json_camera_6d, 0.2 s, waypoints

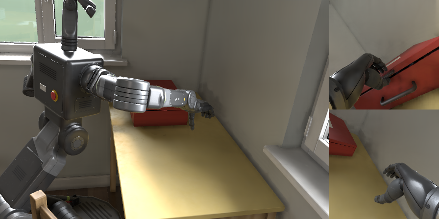R 143 47 1371, 11 76 64, 60 -56 57, 76, tips 15 1 125, 21 92 125, 4 92 126, -13 93 122, -28 94 107. L -198 -97 1822, 70 56 44, -69 70 19, 22, tips 15 -28 124, 21 -65 125, 4 -65 125, -13 -66 122, -27 -68 109. Base. Camera 818, 8 -90 -43
{"right": {"position": [0.143, 0.047, 1.371], "rotation": [-0.791, -0.321, 0.521, 0.602, -0.562, 0.567], "gripper": 0.076, "thumb": [0.015, 0.001, 0.125], "index": [0.021, 0.092, 0.125], "middle": [0.004, 0.092, 0.126], "ring": [-0.013, 0.093, 0.122], "little": [-0.028, 0.094, 0.107]}, "left": {"position": [-0.198, -0.097, 1.822], "rotation": [0.201, 0.436, -0.877, -0.687, 0.701, 0.191], "gripper": 0.022, "thumb": [0.015, -0.028, 0.124], "index": [0.021, -0.065, 0.125], "middle": [0.004, -0.065, 0.125], "ring": [-0.013, -0.066, 0.122], "little": [-0.027, -0.068, 0.109]}, "base": [0.000, 0.000, 0.000]}

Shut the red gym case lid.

{"right": {"position": [0.143, 0.047, 1.372], "rotation": [-0.790, -0.323, 0.520, 0.604, -0.556, 0.571], "gripper": 0.076, "thumb": [0.015, 0.001, 0.125], "index": [0.021, 0.093, 0.125], "middle": [0.004, 0.092, 0.126], "ring": [-0.013, 0.093, 0.122], "little": [-0.028, 0.094, 0.107]}, "left": {"position": [-0.199, -0.090, 1.825], "rotation": [0.200, 0.435, -0.878, -0.688, 0.701, 0.190], "gripper": 0.020, "thumb": [0.015, -0.030, 0.124], "index": [0.021, -0.065, 0.125], "middle": [0.004, -0.063, 0.125], "ring": [-0.013, -0.066, 0.122], "little": [-0.027, -0.068, 0.109]}, "base": [0.000, 0.000, 0.000]}
